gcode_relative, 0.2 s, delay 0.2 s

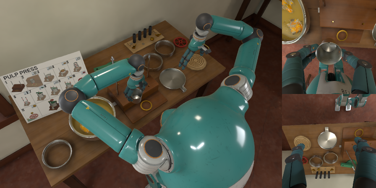R 332 -287 305, 0 0 -100, 0 100 0, 126, tips 0 -75 146, 12 74 147, -12 74 147. L 376 48 227, 1 1 -100, 0 -100 -1, 54, tips 0 36 145, 12 -34 146, -12 -36 146. Base. Camera -99 401 1104, 43 -35 -83, -61 -79 2

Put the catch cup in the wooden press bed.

T2 G91 G1 X-10.7 Y-29.6 Z-28.1 A0.0 B0.0 C0.0 S39.7
M100 (base) -0.2 -0.3 0.0
